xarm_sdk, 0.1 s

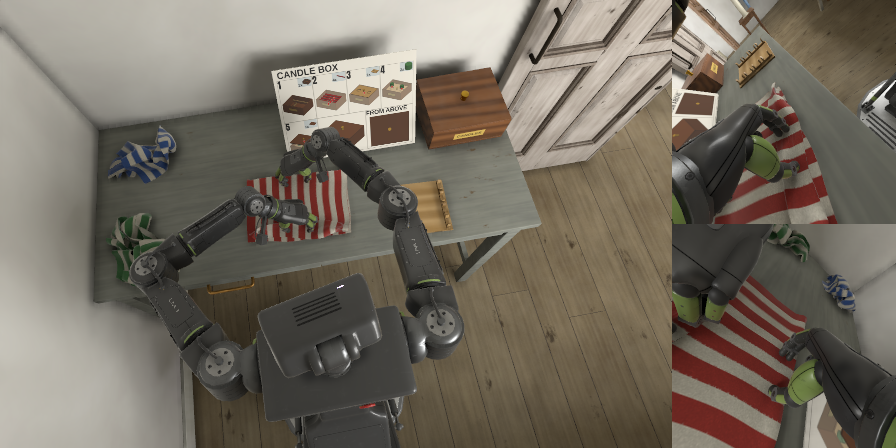R 603 27 836, 0 -1 -100, 8 100 -1, 50, tips 15 14 124, 23 79 125, 6 79 125, -10 40 66, -22 39 60. L 441 44 836, -1 -1 -100, 5 100 -1, 49, tips 15 -15 125, 24 -79 126, 7 -79 126, -10 -40 66, -22 -39 59. Base. Camera -38 -5 2052, 36 -5 -93, -18 -98 -2
right.set_servo_cartesian([603.1, 27.3, 835.6, -179.7, 0.0, 175.6])
right.set_gripper_position(441)
right.move_thumb(14.9, 14.3, 123.9)
right.move_index(23.1, 79.1, 124.8)
right.move_middle(6.3, 79.1, 124.9)
right.move_ring(-9.9, 40.2, 66.0)
right.move_little(-21.5, 39.2, 60.0)
left.set_servo_cartesian([441.4, 43.7, 836.3, -179.6, -0.4, 176.9])
left.set_gripper_position(437)
left.move_thumb(14.8, -14.5, 124.5)
left.move_index(23.6, -78.7, 125.7)
left.move_middle(6.7, -79.0, 125.6)
left.move_ring(-10.0, -40.3, 66.4)
left.move_little(-21.7, -39.1, 59.1)
base.move(0.0, 0.0, 0.0)

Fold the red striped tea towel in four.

right.set_servo_cartesian([602.8, 26.7, 833.2, -179.5, 0.0, 175.6])
right.set_gripper_position(375)
right.move_thumb(15.9, 23.0, 123.7)
right.move_index(23.0, 76.1, 125.7)
right.move_middle(6.3, 76.1, 124.9)
right.move_ring(-10.0, 40.2, 65.9)
right.move_little(-21.3, 39.1, 59.3)
left.set_servo_cartesian([441.1, 44.1, 833.2, -179.6, -0.5, 176.8])
left.set_gripper_position(422)
left.move_thumb(14.8, -15.5, 124.5)
left.move_index(23.6, -77.7, 125.7)
left.move_middle(5.7, -78.1, 125.6)
left.move_ring(-10.0, -40.5, 65.8)
left.move_little(-21.3, -39.6, 58.8)
base.move(0.1, -0.2, 0.0)
